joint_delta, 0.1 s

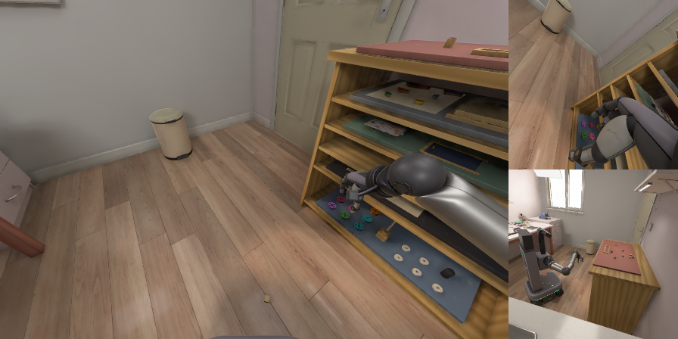R joints 116 82 86 123 -100 -78 42, 450 -252 561, 0 0 -100, 100 0 0, 39, tips 12 4 105, 12 75 106, 5 37 62, -8 34 55. Torso joints 249. Base. Head 0 40. Camera 135 -2 932, 77 0 -64, 0 -100 0

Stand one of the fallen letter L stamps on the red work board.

R491501506501497502500501t500500500i500500500m500500500r500500499 T473 B500500500 E500500
